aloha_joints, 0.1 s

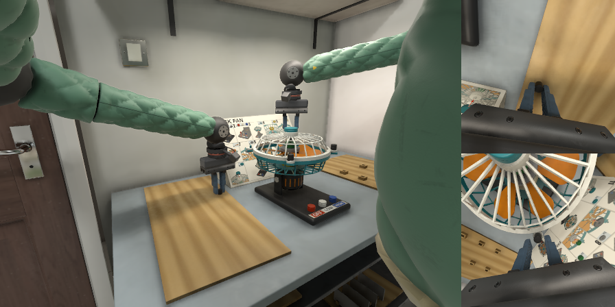R joints 89 44 -99 103 -94 80 -89, 778 -183 995, 0 0 -100, 51 86 0, 26. L joints 77 35 -102 99 75 -72 81, 750 107 823, 0 0 -100, -25 97 0, 15. Torso joints 761. Base. Camera 66 250 1139, 93 -26 -26, -28 -96 -3
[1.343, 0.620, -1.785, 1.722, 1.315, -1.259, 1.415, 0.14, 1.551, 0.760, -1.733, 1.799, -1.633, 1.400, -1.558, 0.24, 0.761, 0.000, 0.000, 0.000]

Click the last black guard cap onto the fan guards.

[1.342, 0.620, -1.785, 1.722, 1.315, -1.259, 1.415, 0.00, 1.554, 0.760, -1.730, 1.799, -1.628, 1.405, -1.559, 0.24, 0.761, 0.000, 0.000, 0.000]
